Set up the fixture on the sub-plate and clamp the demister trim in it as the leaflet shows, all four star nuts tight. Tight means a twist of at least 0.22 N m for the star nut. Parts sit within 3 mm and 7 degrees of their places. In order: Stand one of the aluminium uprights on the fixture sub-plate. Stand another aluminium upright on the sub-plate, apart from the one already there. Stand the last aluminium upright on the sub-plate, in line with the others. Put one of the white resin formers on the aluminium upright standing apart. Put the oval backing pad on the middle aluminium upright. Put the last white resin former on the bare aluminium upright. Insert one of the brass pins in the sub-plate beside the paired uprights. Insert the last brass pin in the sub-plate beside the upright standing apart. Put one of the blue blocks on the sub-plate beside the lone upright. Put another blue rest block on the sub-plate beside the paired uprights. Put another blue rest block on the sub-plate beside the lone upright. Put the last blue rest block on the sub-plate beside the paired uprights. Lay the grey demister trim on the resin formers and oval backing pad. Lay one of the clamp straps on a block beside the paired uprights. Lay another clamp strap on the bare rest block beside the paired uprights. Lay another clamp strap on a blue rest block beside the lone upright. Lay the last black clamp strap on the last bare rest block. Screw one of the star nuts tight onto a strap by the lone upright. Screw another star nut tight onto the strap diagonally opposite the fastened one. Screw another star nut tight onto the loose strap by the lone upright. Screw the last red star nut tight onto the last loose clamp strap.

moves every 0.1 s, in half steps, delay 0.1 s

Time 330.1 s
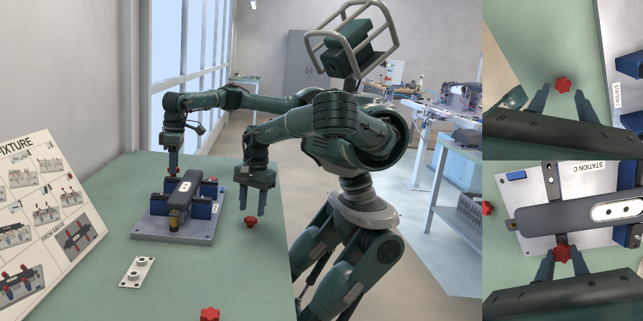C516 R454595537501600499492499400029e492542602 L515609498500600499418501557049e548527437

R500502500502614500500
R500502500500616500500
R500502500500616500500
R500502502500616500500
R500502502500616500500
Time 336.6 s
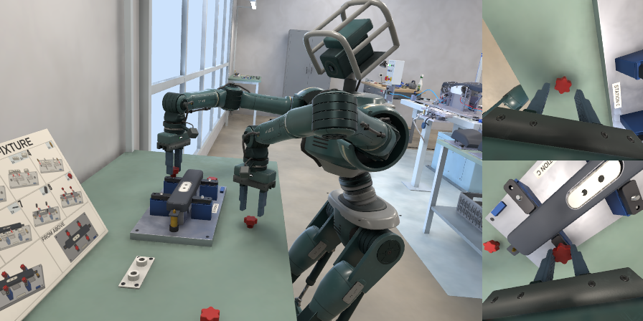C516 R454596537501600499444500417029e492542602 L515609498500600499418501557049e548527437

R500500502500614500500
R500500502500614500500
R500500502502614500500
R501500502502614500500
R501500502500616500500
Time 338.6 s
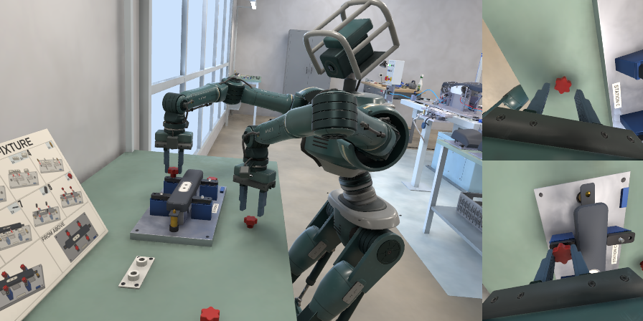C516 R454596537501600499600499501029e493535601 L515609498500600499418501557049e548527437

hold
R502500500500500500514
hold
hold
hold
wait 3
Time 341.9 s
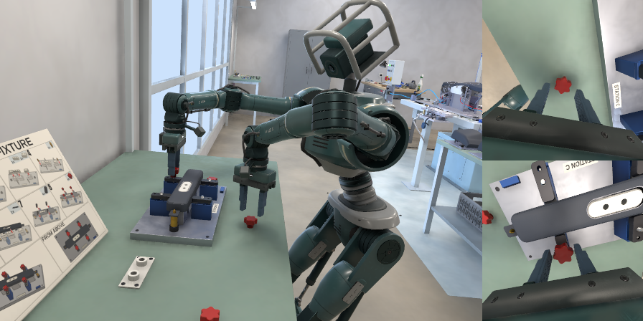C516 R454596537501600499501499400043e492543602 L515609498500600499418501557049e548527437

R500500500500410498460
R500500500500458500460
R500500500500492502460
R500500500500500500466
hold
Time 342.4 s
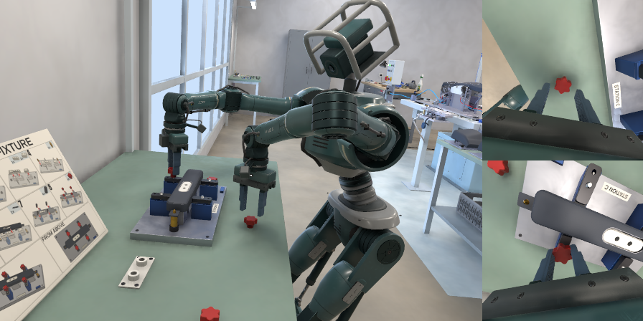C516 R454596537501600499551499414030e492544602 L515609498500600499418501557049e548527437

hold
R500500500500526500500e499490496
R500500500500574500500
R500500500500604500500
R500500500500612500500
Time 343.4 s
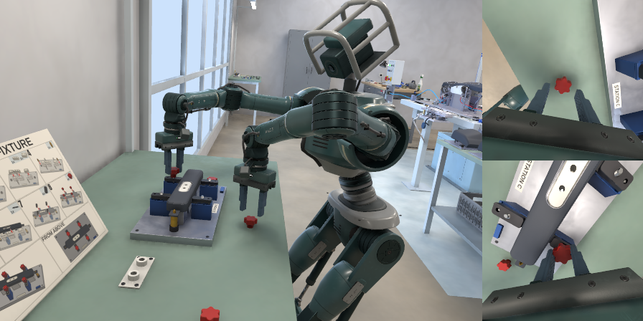C516 R454596536501600499420500440029e492542602 L515609498500600499418501557049e548527437

R500500502500612500500
R500500502500614500500
R501500502500614500500
R501500502500614500500e501490502
R501500502500614500500
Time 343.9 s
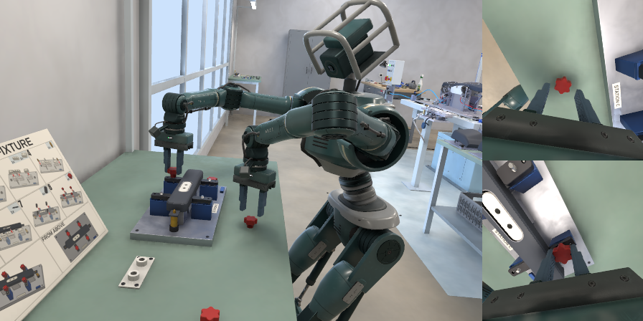C516 R453596536501600499410501543029e492541601 L515609498500600499418501557049e548527437

R501500502500614500500
R501500502500614500500
R503500503500614500500
R503502503500614500500
R503502503500614500500
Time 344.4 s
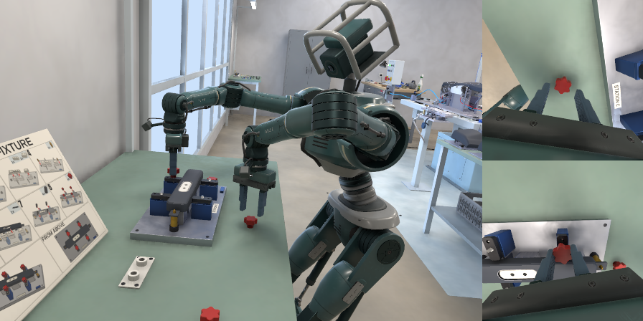C516 R453596537501600499496501600029e493539601 L515609498500600499418501557049e548527437

R504502501500614500500e502484499
R504502501500612500500
R502502500500612500500
R502502500500612500500
R502502500500614500500
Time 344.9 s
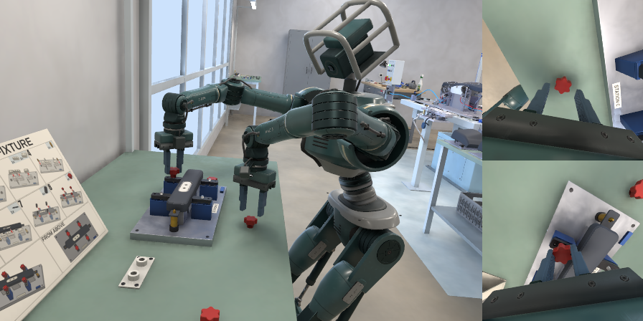C516 R453596537501600499587500550029e493536601 L515609498500600499418501557049e548527437

R502502500500590500500
R502500500500542500500
hold
hold
R502500500500500500514
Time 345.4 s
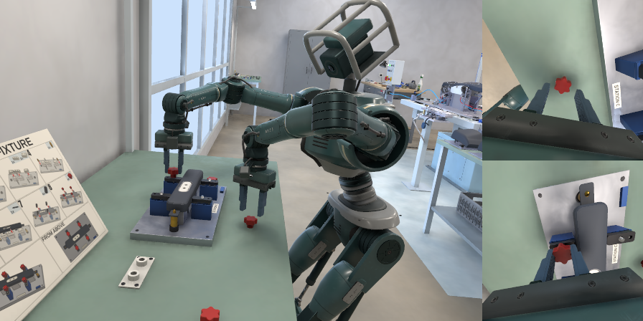C516 R454596537501600499600499500029e493535601 L515609498500600499418501557049e548527437

hold
R500500500500498500500
R498500500
R500500500500492500500
R500500500500452500500
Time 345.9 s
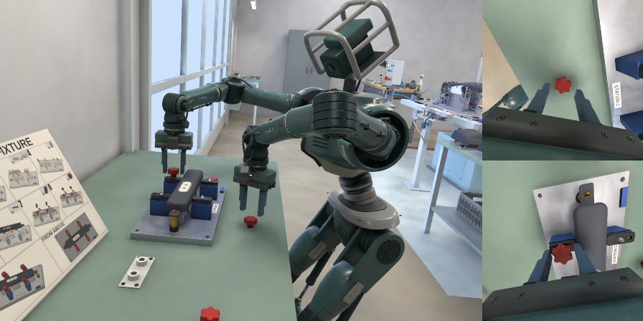C516 R454596537501600500600499501043e493535601 L515609498500600499418501557049e548527437

R500500500500408500500
R500500500500390500500
R500500500500386500500
R500500498500386500500
R498500500500386500500
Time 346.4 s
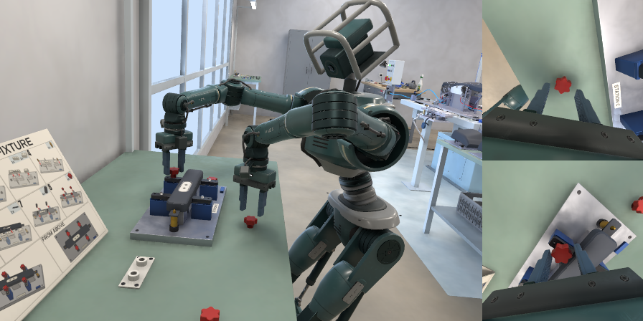C516 R454596537501600500561500579043e493537601 L515609498500600499418501557049e548527437

R498500500500386500500
R500500500500386500500
R500500500500386500500
R500500500500388500500
R500500500500386500500
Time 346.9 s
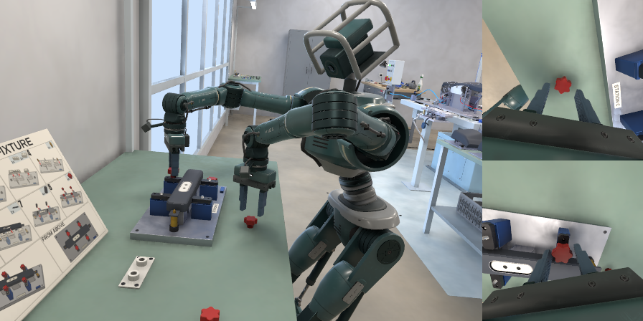C516 R454596537501600500459501591043e493539601 L515609498500600499418501557049e548527437

R500500500500384500500
R500500500500386500500
R500500500500386500500
R500500500500386500500
R500500500500384500500
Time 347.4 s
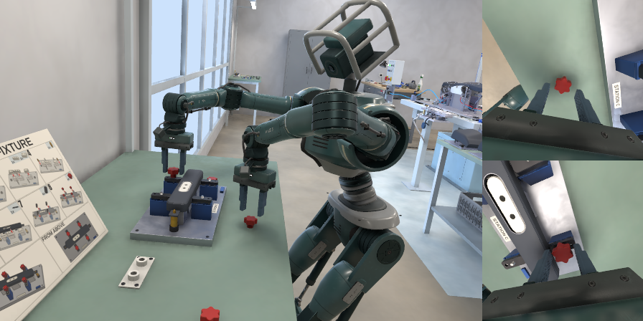C516 R454596537501600499400501504043e492541602 L515609498500600499418501557049e548527437

R500500500500388500500
R500500500500386500500
R500500500500386500500
R500500500500386500500
R500502500502388500500
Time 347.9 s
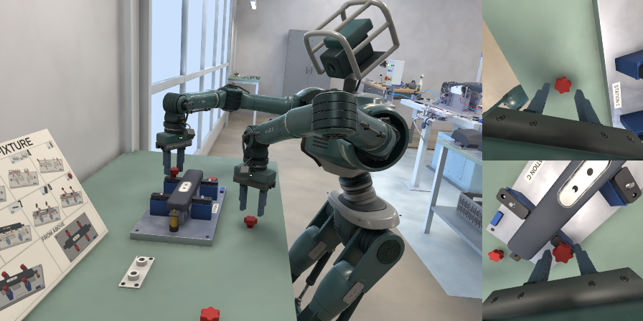C516 R454596537501600499449499414043e492543602 L515609498500600499418501557049e548527437

R500500500502384500500
R500500500500384498500
R500500500500394498460
R500500500500434500460
R500500500500478500460
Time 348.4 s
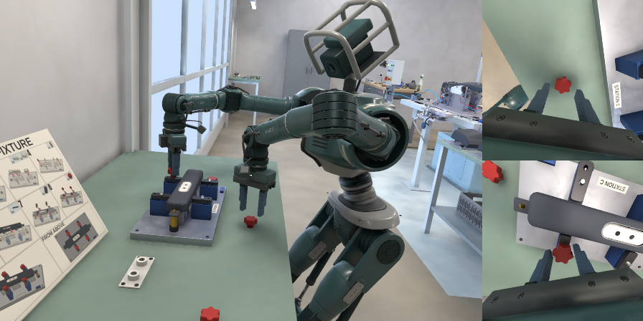C516 R454596537501600499547499412036e492544602 L515609498500600499418501557049e548527437

R500500500
R500500500500500500500
hold
R500500500500508500500
R500500500500548500500
R500500500500592500500e500488498
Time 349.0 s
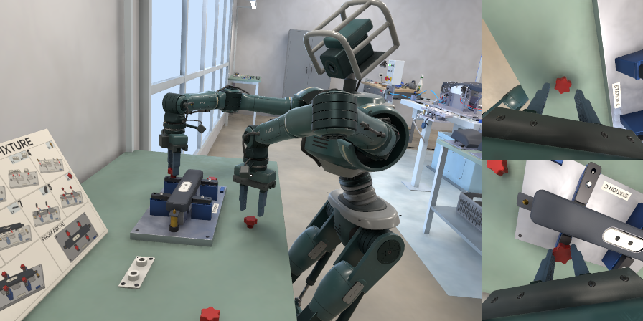C516 R454596537501600499549499413029e492544602 L515609498500600499418501557049e548527437

R500500500500610500500
R500500500500614500500
R500500500500614500500
R500500502500612500500
R500500502500614500500
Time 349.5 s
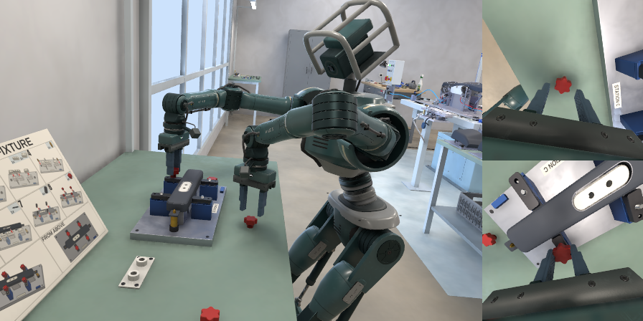C516 R454596537501600499453500412029e492542602 L515609498500600499418501557049e548527437

R500500502500616500500
R500500502500614500500
R500500502500612500500
R501500502500612500500
R501500502500614500500
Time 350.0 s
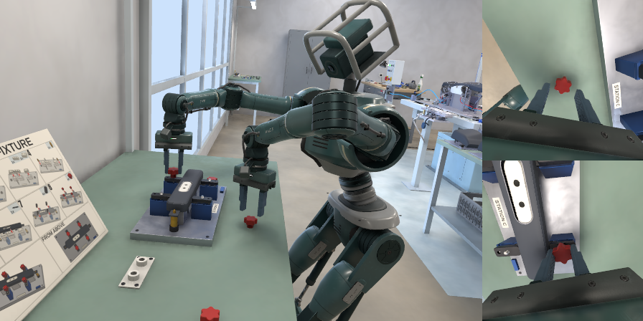C516 R454596536501600499400501501029e492541602 L515609498500600499418501557049e548527437

R501500502500616500500
R501500502500614500500
R501500502500612500500
R501500502502614500500e502488499
R501500502502614500500
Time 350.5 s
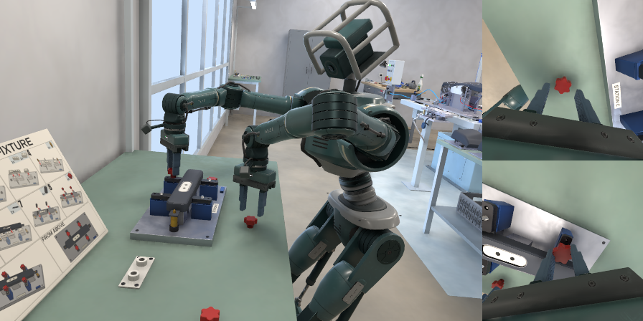C516 R453596537501600499454501589029e492540602 L515609498500600499418501557049e548527437

R501500502500612500500
R501500502500614500500
R501500502500616500500
R502500500500614500500
R502500500500614500500
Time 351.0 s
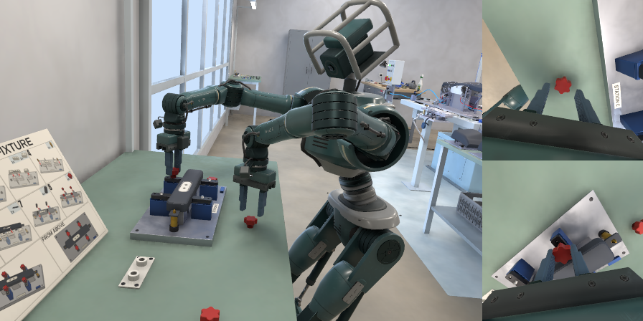C516 R453596537501600499558500581029e493538601 L515609498500600499418501557049e548527437

R502500500500614500500
R502500500500606500500
R502500500500564500500
R502500500500520500500
hold
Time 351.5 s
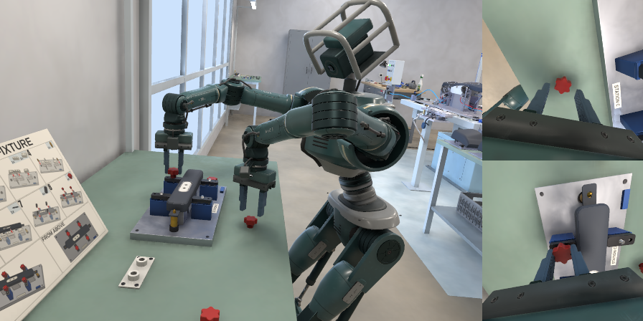C516 R454596537501600499600499502029e493536601 L515609498500600499418501557049e548527437

R502500500500500500500
hold
R502500500500500500514
hold
R500500500500498500500
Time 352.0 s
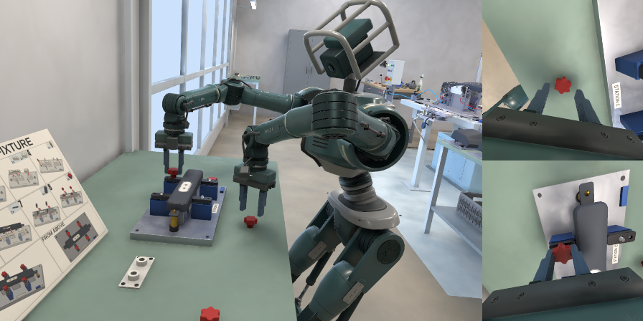C516 R454596537501600500600499500036e493536601 L515609498500600499418501557049e548527437

hold
R500500500500492500500
R500500500500452500500
R500500500500408500500
R500500500500388500500e499500498
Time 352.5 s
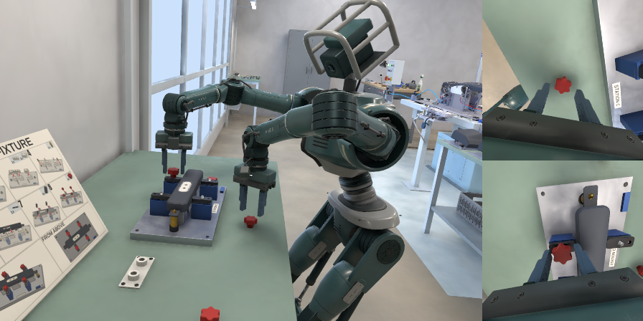C516 R454596537501600500599499516043e493537601 L515609498500600499418501557049e548527437

R500500500500388500500
R500500500500386500500
R500502500500388500500
R498500500500386500500
R500500500500386500500
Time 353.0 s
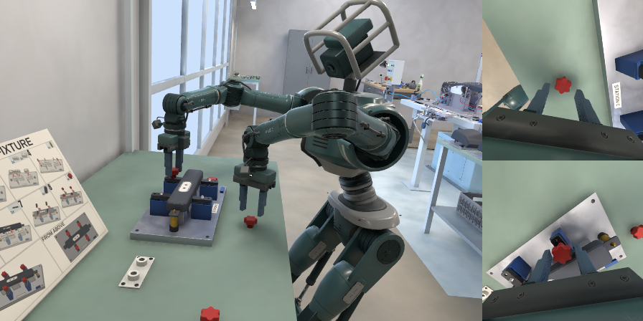C516 R454596537501600500533500595043e493538601 L515609498500600499418501557049e548527437

R500500500500386500500
R500500500500386500500
R500500500500386500500
R500500500500386500500
R500500500500386500500
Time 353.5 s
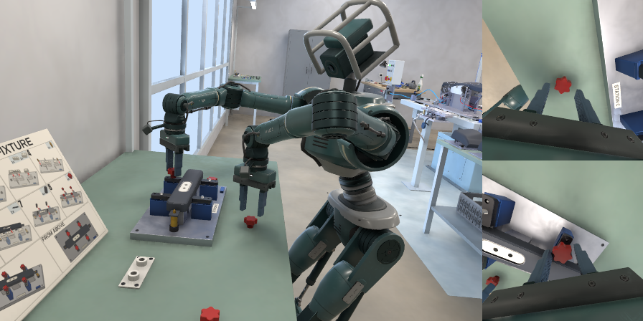C516 R454596537501600500431501572043e492540602 L515609498500600499418501557049e548527437

R500500500500388500500
R500500500500386500500
R500500500500388500500
R500500500500386500500
R500500500500384500500
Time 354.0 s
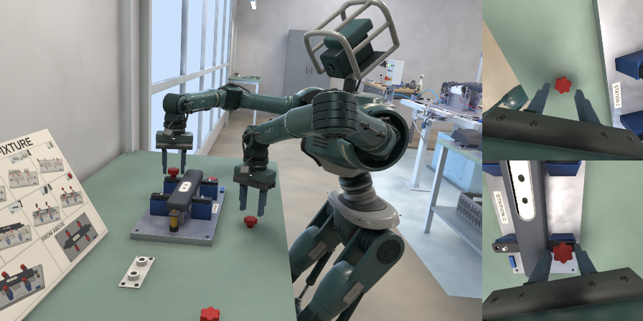C516 R454596537501600499404500473043e492542602 L515609498500600499418501557049e548527437

R500500500500386500500
R500500500500388500500
R500500500502386500500
R500500500502388500500
R500500500500388498500
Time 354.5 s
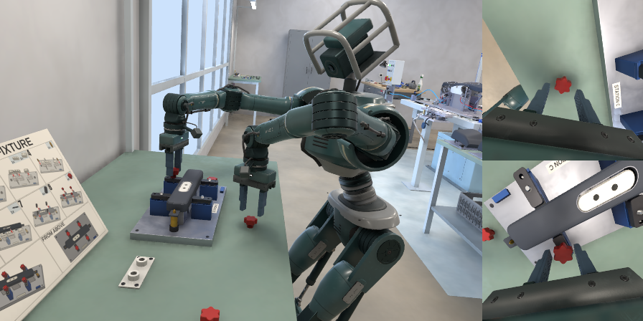C516 R454596537501600499481500402043e492543602 L515609498500600499418501557049e548527437

R500500500500396498460
R500500500500434500460
R500500500500476500460
R500500500500496500467
hold
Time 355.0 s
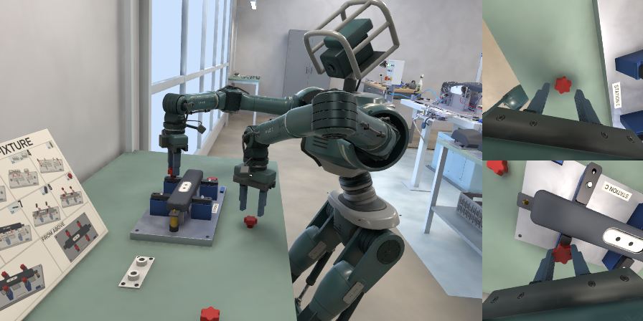C516 R454596537501600499551499414030e492544602 L515609498500600499418501557049e548527437

hold
R500500500500508500500
R500500500500548500500
R498500500500590500500
R498500500500606500500e502492500
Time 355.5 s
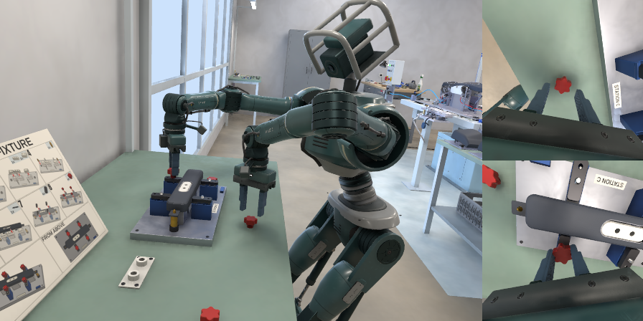C516 R454596537501600499527499404029e492544602 L515609498500600499418501557049e548527437

R498500500500610500500
R500500502500610500500
R500500502500612500500
R500500502500612500500
R500500502500612500500
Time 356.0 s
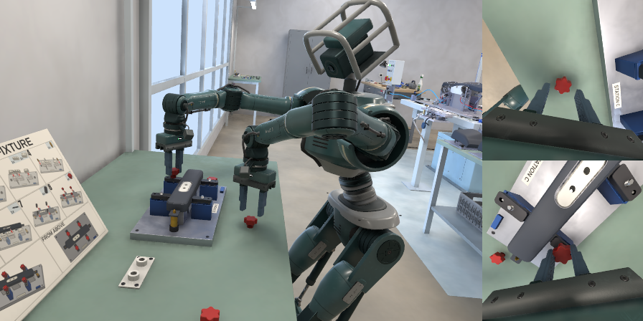C516 R454596536501600499430500429029e492542602 L515609498500600499418501557049e548527437

R500500502500612500500
R500500502500612500500
R500500502500612500500
R501500502500610500500e501488502
R501500502502612500500
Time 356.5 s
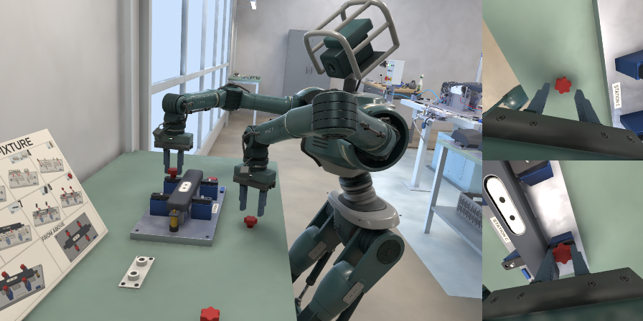C516 R453596536501600499404501527029e492542601 L515609498500600499418501557049e548527437

R501500502502612500500
R501500502502610500500
R503500503502610500500
R503500503502612500500
R503500503502612500500
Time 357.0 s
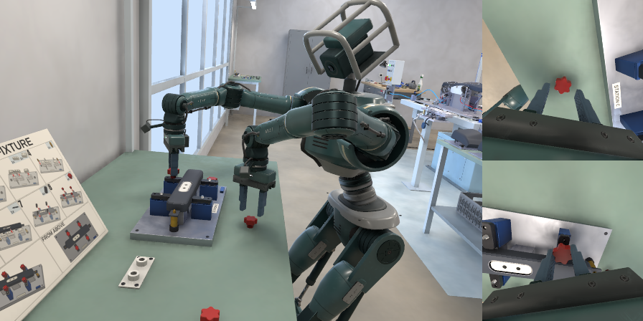C516 R453596537501600499477501597029e493540601 L514609498500600499418501557049e548527437

R503500503502610500500
R504500501500610500500
R504500501500610500500
R504500501500610500500
R502500500500598500500e501488496
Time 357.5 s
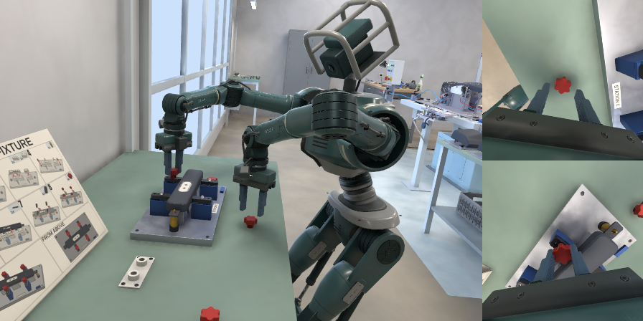C516 R453597537501600499574500568029e493538601 L515609498500600499418501557049e548527437

R502500500500580500500
R502500500500548498500
R502500500500518498500
hold
hold
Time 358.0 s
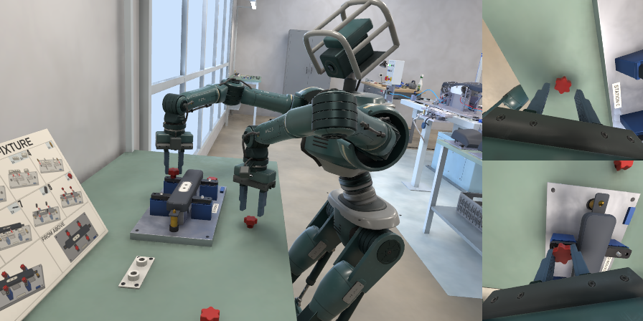C516 R453597537501600499596500527029e493536601 L515609498500600499418501557049e548527437

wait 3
R504500499
hold
hold
R502500499500502500514
hold
R502500500
hold
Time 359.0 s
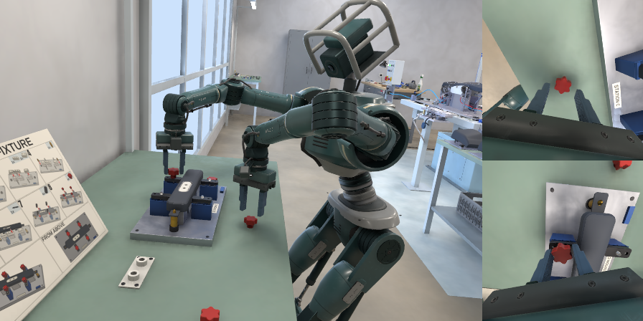C516 R454597537500600500596500526042e493536601 L515609498500600499418501557049e548527437

R500494500
R500482500
R500468500
R500458500
R500462500500496500506
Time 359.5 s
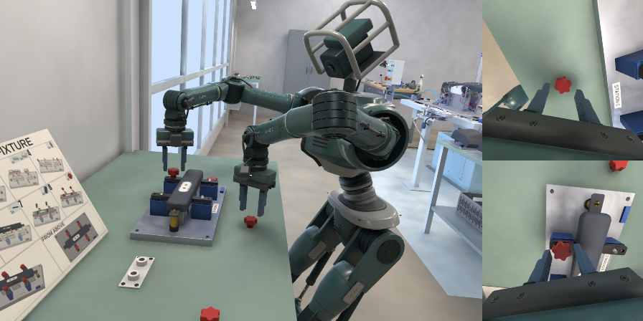C516 R454593537501600499597500526043e493535601 L515609498500600499418501557049e548527437

R501480502500488498500
R506494510500470498500
R512500519500444500500
R518500527500418500500 L500512500
R521500532502402500500 L500532500
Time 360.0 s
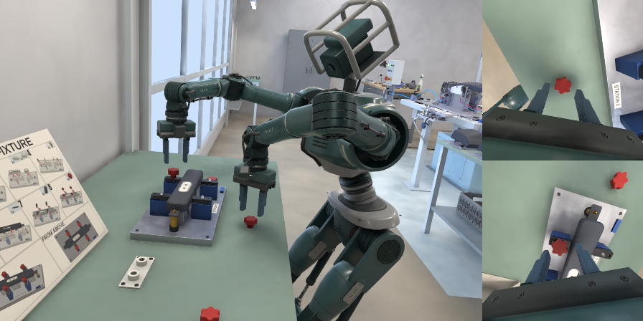C516 R455588539501600500587499549049e494533604 L515609498500600499418501557049e548527437

R523502534502394500500 L500540500
R523500534500392498500 L500530502
R524500537500390498500 L500518500500500502460
R524500535500390500500 L500508500498500501460
R523500534502390500500 L500496500500500500460
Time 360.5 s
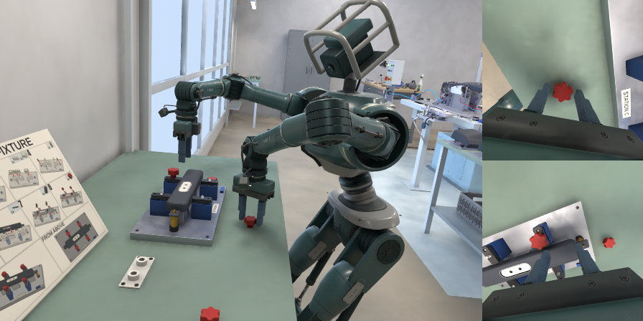C516 R461588549500600500506500600049e494534617 L514617498500600499418500557044e545531437

R523502534502388499500 L500482500500500500465
R525502533500390498500e509502539 L500462500
R524500535500390498500 L498440500500498500500
R522498536500392500500 L484422500500488500500e518460500
R523500534500392500500 L461414501500474500500
